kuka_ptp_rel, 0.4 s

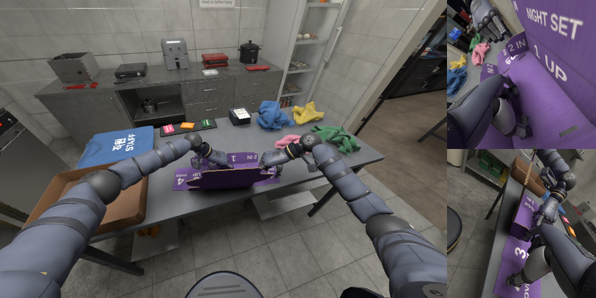R joints 33 42 -27 90 89 -83 -62, 504 -215 883, 1 13 -99, 9 99 13, 60, tips 15 -5 124, 15 97 126, 6 44 75, -10 40 66, -21 39 60. L joints 65 17 -78 68 93 -58 -50, 563 -18 839, 2 1 -100, 0 100 1, 29, tips 16 -16 107, 16 -76 107, 6 -44 74, -10 -40 66, -21 -39 60. Torso joints 702. Base. Camera 125 -5 1418, 72 -5 -69, -7 -100 0

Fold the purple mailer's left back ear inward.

R: PTP_REL {A1 -0.36, A2 -2.62, A3 -2.50, A4 3.98, A5 -1.89, A6 0.38, A7 2.07}
R: GRIP(60.9)
R: SET_index({index_x -0.7, index_y 1.8, index_z -0.1})
L: GRIP(35.1)
L: SET_index({index_x 0.0, index_y -1.8, index_z 1.0})
